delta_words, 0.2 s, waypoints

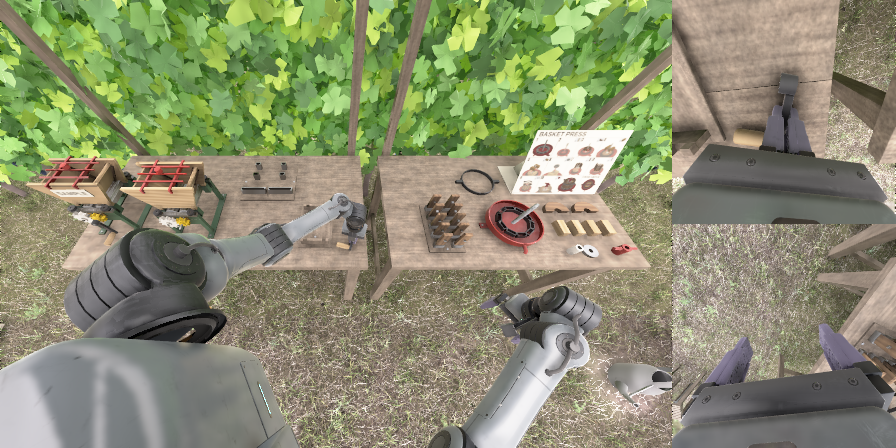R 465 681 76, 0 100 0, -54 0 84, 94. L 75 900 435, 0 100 0, 96 0 -28, 9. Base. Head 57 60. Camera 904, 0 87 50, 100 0 0

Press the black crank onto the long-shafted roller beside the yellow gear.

R right 0 L left 3 up 26 tipaway 2 ccw 2 close 8 E500500
